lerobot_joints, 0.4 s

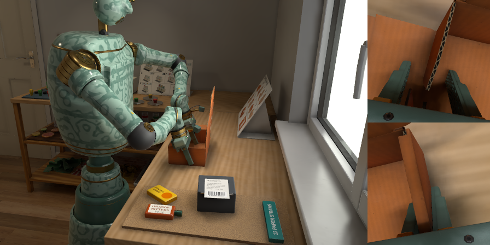R joints 56 17 -87 103 63 -107 119, 416 -18 21, 37 0 -93, 2 -100 0, 9. L joints 82 50 -121 122 50 -73 117, 408 223 21, 41 0 -91, 1 -100 0, 50. Torso joints 350. Base. Camera 591 -1223 610, -16 93 -32, 99 17 1
{"right_j1.pos": 56.5, "right_j2.pos": 16.7, "right_j3.pos": -87.3, "right_j4.pos": 103.1, "right_j5.pos": 63.2, "right_j6.pos": -106.6, "right_j7.pos": 119.0, "right_grip.pos": 8, "left_j1.pos": 82.0, "left_j2.pos": 49.8, "left_j3.pos": -120.5, "left_j4.pos": 121.5, "left_j5.pos": 49.5, "left_j6.pos": -72.6, "left_j7.pos": 117.1, "left_grip.pos": 45, "t1.pos": 349.9, "forward.pos": 0.0, "left.pos": 0.0, "turn_left.pos": 0.0}

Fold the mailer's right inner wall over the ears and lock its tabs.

{"right_j1.pos": 55.9, "right_j2.pos": 16.6, "right_j3.pos": -87.8, "right_j4.pos": 102.5, "right_j5.pos": 61.3, "right_j6.pos": -105.3, "right_j7.pos": 118.7, "right_grip.pos": 7, "left_j1.pos": 84.9, "left_j2.pos": 50.6, "left_j3.pos": -120.3, "left_j4.pos": 123.1, "left_j5.pos": 56.2, "left_j6.pos": -73.4, "left_j7.pos": 114.8, "left_grip.pos": 45, "t1.pos": 349.1, "forward.pos": 0.2, "left.pos": 0.0, "turn_left.pos": 0.0}
